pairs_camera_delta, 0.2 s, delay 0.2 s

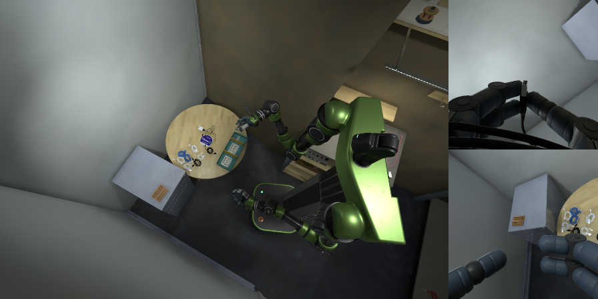R 72 -133 1325, -82 32 48, 24 -57 79, 30, tips 0 -24 129, 12 23 131, -12 23 131. L 66 274 1386, -80 -54 27, -40 81 44, 1, tips 0 11 144, 12 -7 146, -12 -8 146. Base. Camera 1984, 1 -36 -93

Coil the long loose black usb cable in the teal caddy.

R: position x=-1 y=+0 z=+0 grip=+1 thumb thumb_x=+0 thumb_y=+0 thumb_z=+1 index index_x=+0 index_y=+0 index_z=+0 middle middle_x=+0 middle_y=-1 middle_z=-1 | L: position x=-4 y=+2 z=-12 rotation rx=-11.8 ry=-17.7 rz=-4.0 grip=-1 thumb thumb_x=+0 thumb_y=-14 thumb_z=-7 index index_x=+0 index_y=+10 index_z=-5 middle middle_x=+0 middle_y=+12 middle_z=-6 | base forward=+0 left=+0 turn_left=+0.0
